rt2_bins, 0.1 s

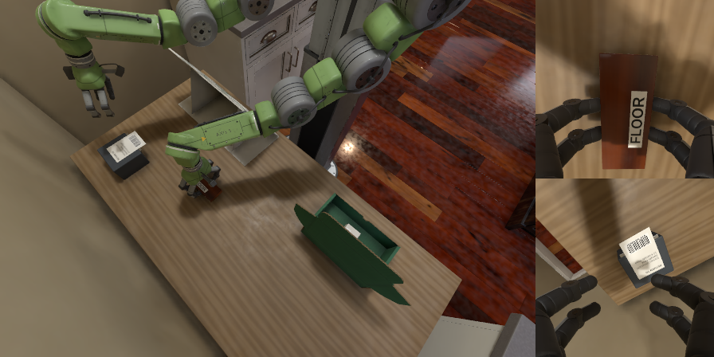R 606 -399 1013, 21 0 -98, 49 87 11, 61, tips 18 -39 139, 18 38 140, -18 38 139, -18 -39 140. L 539 -66 826, 1 -1 -100, 100 3 1, 49, tips 19 34 138, 18 -31 133, -18 -32 132, -18 34 133. Base. Camera 633 323 1625, -31 -27 -91, -69 72 2

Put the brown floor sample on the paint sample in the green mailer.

0 128 128 128 128 128 128 132 128 128 128 128 128 128 128 128 128 128 128 128 128 128 141 128 128 128 185 128 128 128 128 128 128 128 128 128 128 128 128 128 128 128
